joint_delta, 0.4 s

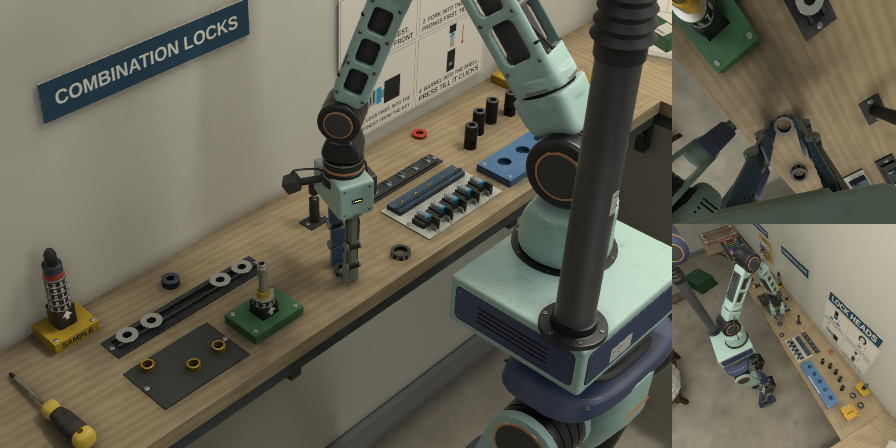R joints -9 31 9 131 -15 19 -39, 366 103 24, 0 -1 -100, 94 -34 0, 33. Torso joints 418. Base. Camera -614 1102 1154, 56 -57 -60, -71 -71 0

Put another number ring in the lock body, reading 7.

R512472515503509526493496
